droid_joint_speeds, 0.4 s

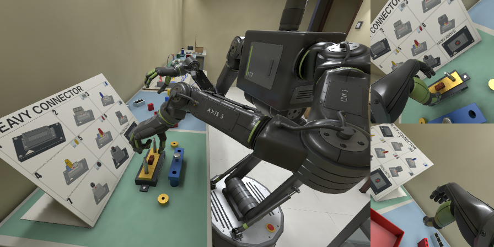R joints 3 25 4 139 -164 67 -172, 472 -261 164, 59 -4 -81, 81 13 58, 51, tips 15 14 124, 21 80 126, 4 80 125, -12 81 122, -27 83 110. L joints 70 40 -77 104 49 -64 45, 535 102 83, 3 -1 -100, -92 38 -3, 47, tips 15 -16 124, 23 -78 125, 6 -78 125, -10 -40 66, -22 -39 60. Torso joints 387. Base. Camera 552 530 427, -26 -82 -51, -96 28 2

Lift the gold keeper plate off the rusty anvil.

[0.00, 0.00, 0.00, 0.00, 0.00, 0.00, 0.00, 0.46, 0.000, 0.000, 0.000, 0.000, 0.000, 0.000, 0.000, 0.000, 0.000, 0.000, 0.000, 0.000, 0.000, 0.000, 0.000, -0.06, -0.01, -0.02, -0.04, -0.05, 0.07, -0.01, 0.51, 0.000, 0.000, 0.000, 0.000, 0.000, 0.000, 0.000, 0.000, 0.000, 0.000, 0.000, 0.000, 0.000, 0.000, 0.000, 0.000, 0.000, 0.000, 0.000]
